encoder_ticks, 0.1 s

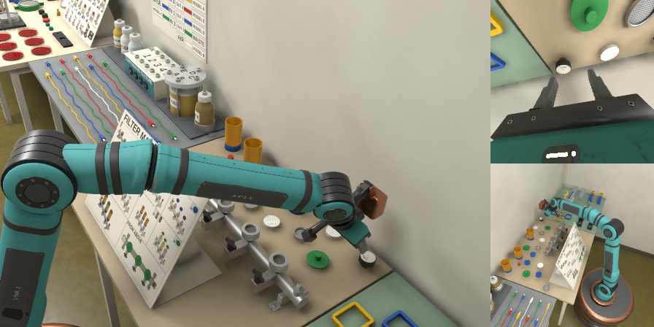R joints 71 14 91 18 48 -34, 376 -772 96, 36 -36 -86, 71 70 0, 58. Base. Camera -437 -614 901, 79 12 -61, 19 -98 5
2859,2203,3085,2248,2596,1657,58,0,0,2048

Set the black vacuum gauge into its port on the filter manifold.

2879,2263,3038,2327,2621,1492,58,0,0,2048
